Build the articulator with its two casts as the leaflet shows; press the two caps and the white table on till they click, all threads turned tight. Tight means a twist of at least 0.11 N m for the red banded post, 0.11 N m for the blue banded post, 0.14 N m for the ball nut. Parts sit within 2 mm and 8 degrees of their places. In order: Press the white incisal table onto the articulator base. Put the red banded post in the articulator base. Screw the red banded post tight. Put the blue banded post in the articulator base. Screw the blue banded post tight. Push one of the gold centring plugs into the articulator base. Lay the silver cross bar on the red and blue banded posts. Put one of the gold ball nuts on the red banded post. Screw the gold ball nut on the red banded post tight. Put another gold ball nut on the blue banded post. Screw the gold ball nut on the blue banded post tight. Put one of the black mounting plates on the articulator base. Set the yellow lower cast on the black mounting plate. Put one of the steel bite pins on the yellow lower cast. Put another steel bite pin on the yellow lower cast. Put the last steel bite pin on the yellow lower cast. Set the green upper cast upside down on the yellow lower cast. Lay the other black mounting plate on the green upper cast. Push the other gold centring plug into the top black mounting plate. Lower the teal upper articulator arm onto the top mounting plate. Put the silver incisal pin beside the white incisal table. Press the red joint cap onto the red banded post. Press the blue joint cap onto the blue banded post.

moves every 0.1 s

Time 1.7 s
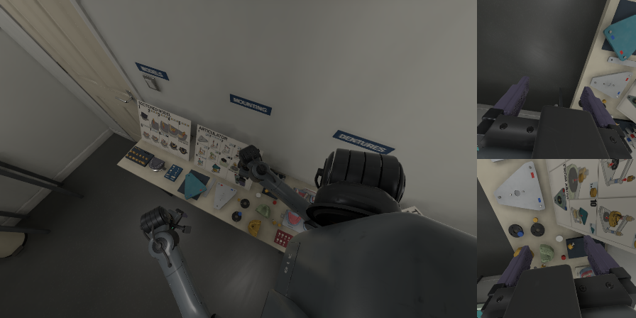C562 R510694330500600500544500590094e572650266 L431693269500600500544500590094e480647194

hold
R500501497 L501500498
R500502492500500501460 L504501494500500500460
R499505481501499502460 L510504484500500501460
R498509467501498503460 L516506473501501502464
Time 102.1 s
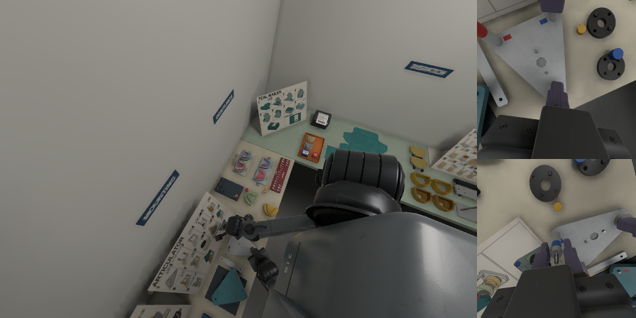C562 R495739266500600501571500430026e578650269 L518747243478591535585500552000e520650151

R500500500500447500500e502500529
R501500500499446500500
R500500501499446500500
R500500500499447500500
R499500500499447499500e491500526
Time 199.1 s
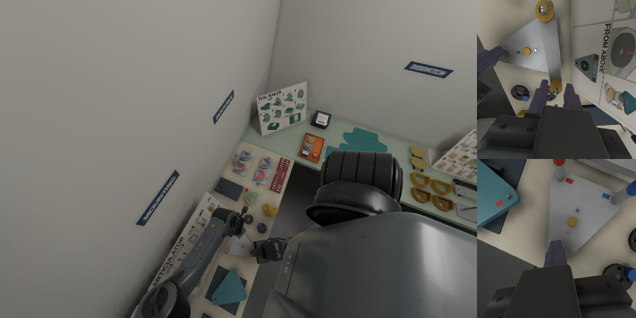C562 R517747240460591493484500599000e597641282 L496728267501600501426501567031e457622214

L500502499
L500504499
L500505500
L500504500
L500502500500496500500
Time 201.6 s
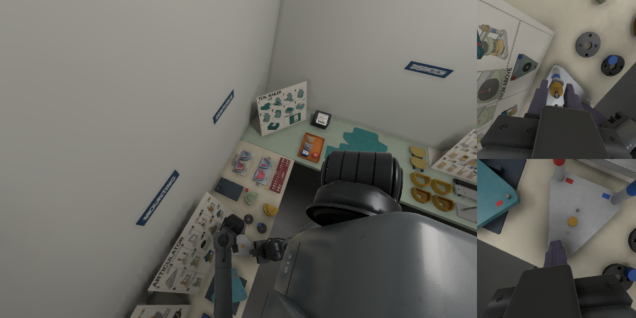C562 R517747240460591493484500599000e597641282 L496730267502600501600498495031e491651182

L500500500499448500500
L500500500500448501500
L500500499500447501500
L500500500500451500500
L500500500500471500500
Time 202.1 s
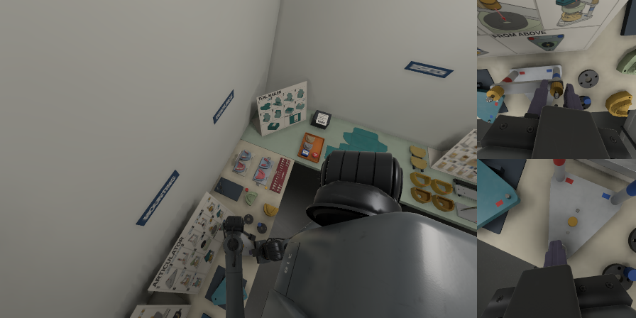C562 R517747240460591493484500599000e597641282 L496730267501600501558498582031e500652179

L499500499500491500500
hold
L500500500500500501469
hold
hold
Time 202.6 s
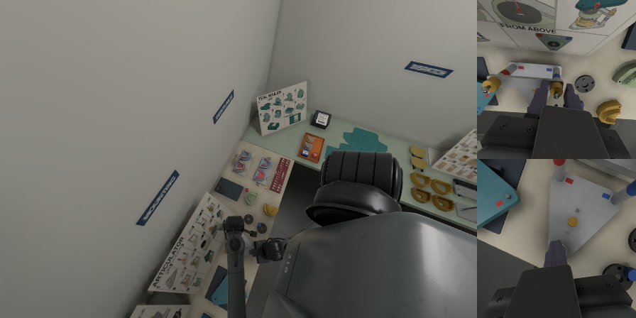C562 R517747240460591493484500599000e597641282 L496730267501600501550499586031e500652179

hold
hold
hold
L500500499500504500500
L500500499500524500500
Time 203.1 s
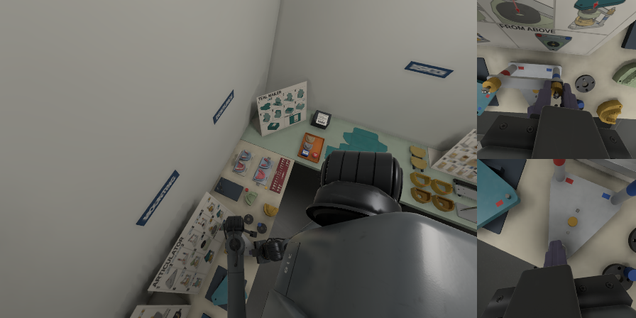C562 R517747240460591493484500599000e597641282 L496730267500600501552499585021e500652179

L500500499500544500500
L500500499500552500500
L500500499500554500500
L500500499500554500500
L500500500500554500500e480496510
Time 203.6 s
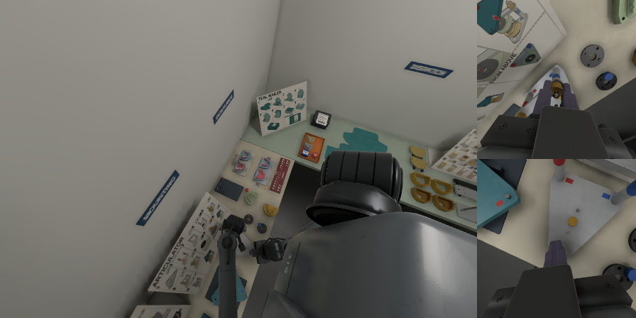C562 R517747240460591493484500599000e597641282 L496730267501600501600499507021e493651181

L500500500501555500500
L499500499501554500500
L499500500501554501500
L499500500500554501500
L499500500500554501500
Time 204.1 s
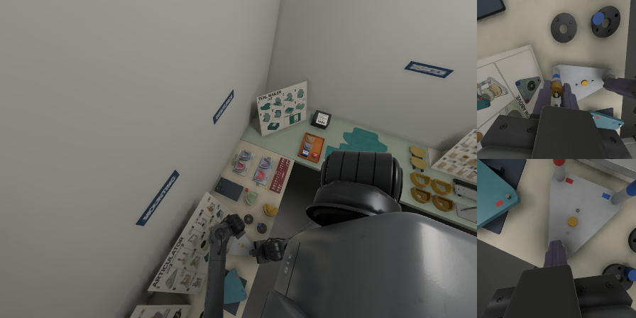C562 R517747240460591493484500599000e597641282 L496730267501600501555500417021e481647189

L499500500501554501500
L499500500501554500500
L499500500501554500500
L499500500501554501500
L499500500501553501500
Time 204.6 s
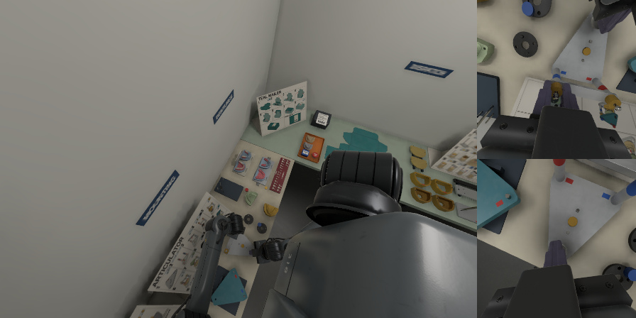C562 R517747240460591493484500599000e597641282 L496730267501600500456501410021e469639198

L499500500501554500500
L499500500501554500500
L500499500502554500500
L500499500502554500500
L500500501501554500500
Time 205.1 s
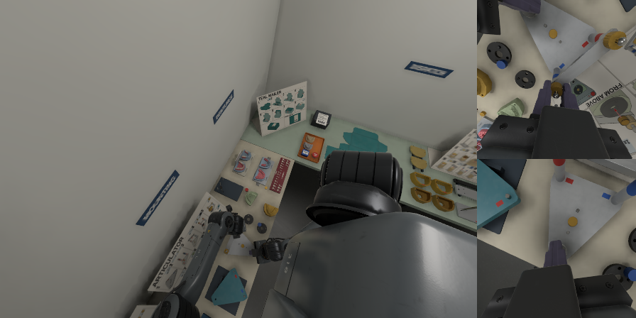C562 R517747240460591493484500599000e597641282 L496730267501600500400501493021e461630207

L500500501501554500500
L500499500501554500500
L500499500501554500500e496488511
L500500500501554500500e498495504
L500500500501554500500e499494505
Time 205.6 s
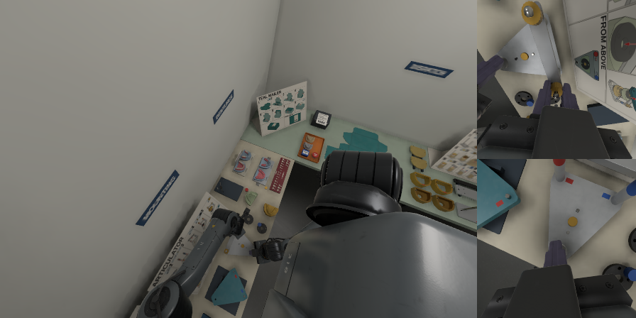C562 R517747240460591493484500599000e597641282 L496730267501600500444500583021e458622214

L500499500501554500500
L500500500501550500500
L500500500501531500500
L500500500501511501500
hold
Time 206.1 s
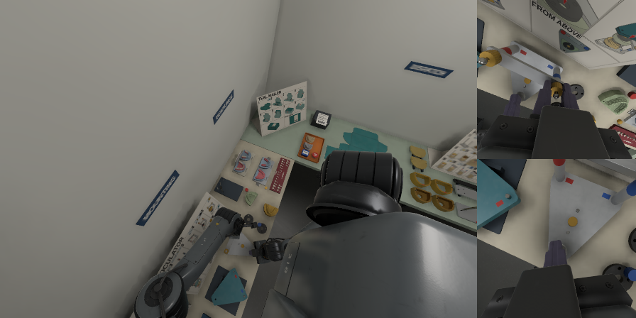C562 R517747240460591493484500599000e597641282 L496730267501600500510499599021e458617219

hold
L500500500500499500510
hold
hold
L500499500
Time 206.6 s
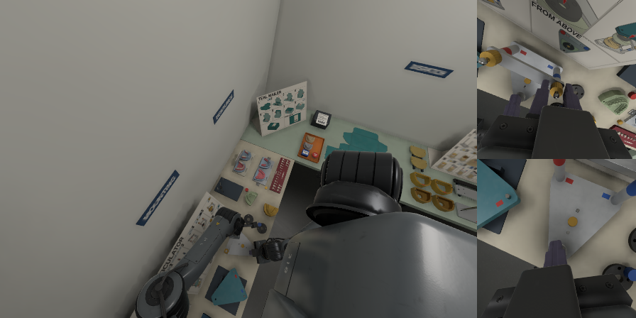C562 R517747240460591493484500599000e597641282 L496730267501600500510500600031e458617220

hold
hold
L500500500500488500500
L500500500500466500500
L500500499500452499500e500520482
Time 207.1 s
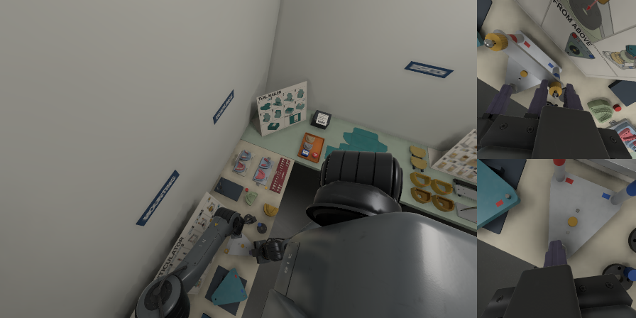C562 R517747240460591493484500599000e597641282 L496730267501600501476500597031e458619218

L500501499500448499500
L500501499500447500500
L500500500499447500500
L499500500499447500500
L500500500500447500500
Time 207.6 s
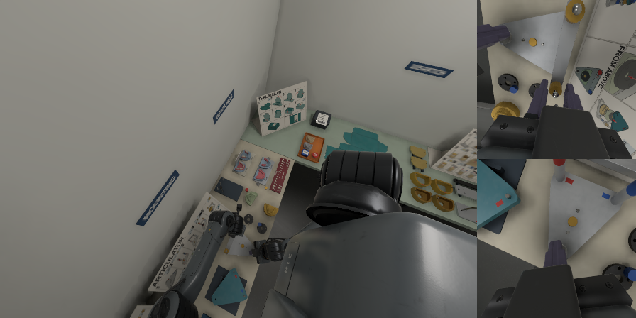C562 R517747240460591493484500599000e597641282 L496730267501600501404501530031e461629208

L500501499500447500500
L500501500500447500500
L500500500500447500500e515518482
L500500499500447500500
L500501499499448500500
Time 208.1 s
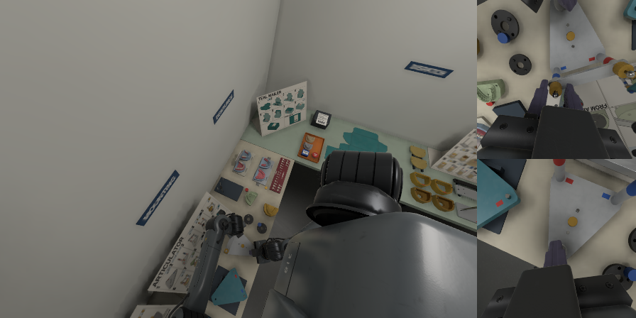C562 R517747240460591493484500599000e597641282 L496730267501600501425501433031e468639199

L500500500500448499500
L500500500500447500500
L500501499499447500500
L501500501500448500500
L500500500500448500500
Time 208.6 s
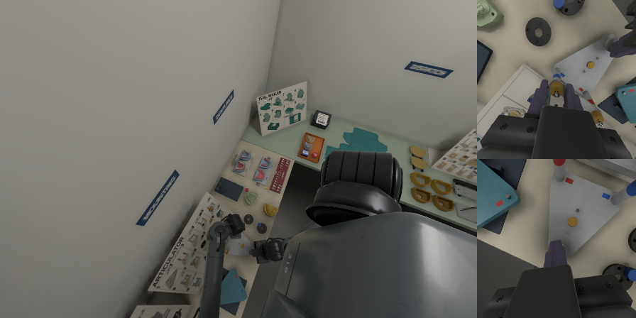C562 R517747240460591493484500599000e597641282 L496730267501600501518501402031e478646190

L500500499500447500500
L500500499500447500500
L500500500499448500500
L500500500499448500500
L500500500500448500500
